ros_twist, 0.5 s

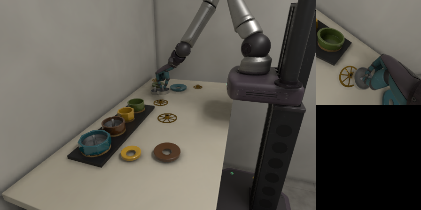R 509 -36 93, 1 0 -100, 100 -7 1, 1, tips 15 35 124, 16 56 126, 7 45 63, -10 43 56, -22 42 51. Base. Camera 111 988 490, 35 -83 -42, -93 -37 -5

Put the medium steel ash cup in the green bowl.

twist: {linear: {x: 0.096, y: 0.192, z: 0.041}, angular: {x: 0.00, y: -0.03, z: 0.21}}
gripper: {position: 0.001}
thumb: {thumb_x: 0.000, thumb_y: 0.000, thumb_z: 0.000}
index: {index_x: 0.000, index_y: 0.000, index_z: 0.000}
middle: {middle_x: 0.000, middle_y: 0.000, middle_z: 0.000}
ring: {ring_x: 0.000, ring_y: 0.000, ring_z: 0.000}
little: {little_x: 0.000, little_y: 0.000, little_z: 0.000}
cmd_vel: {linear: {x: 0.000, y: 0.000}, angular: {z: 0.000}}
